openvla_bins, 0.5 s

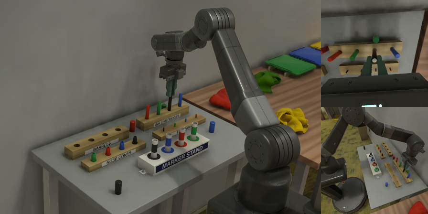R 42 -57 2023, -8 89 45, 69 -27 67, 13. Base. Camera 960, 8 -89 -44

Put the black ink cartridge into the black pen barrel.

122 113 56 128 128 128 25 128 128 128
